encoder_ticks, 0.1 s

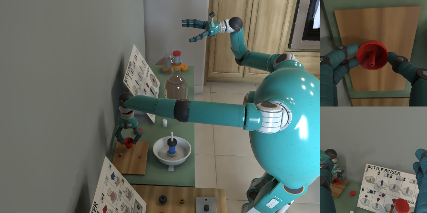R joints 67 49 3 130 52 -75 110, 522 -137 491, 83 55 -7, 55 -82 16, 126, tips 0 -75 146, 12 74 147, -12 74 147. L joints 101 39 -98 36 -69 77 -150, 661 263 70, 0 1 -100, -97 -25 0, 41, tips 0 29 145, 12 -30 147, -12 -29 146. Torso joints 453. Base. Camera -62 1506 1269, 34 -75 -57, -91 -40 -1
2811,2601,2077,3524,2644,1192,3298,126,0,-75,146,12,74,147,-12,74,147,3198,2497,938,2453,1263,2924,337,41,0,29,145,12,-30,147,-12,-29,146,453,0,0,2048

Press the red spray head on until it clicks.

2811,2601,2076,3525,2644,1192,3298,126,0,-75,146,12,74,147,-12,74,147,3252,2588,939,2626,1250,2938,370,26,0,5,137,12,-9,141,-12,-10,141,453,0,0,2048
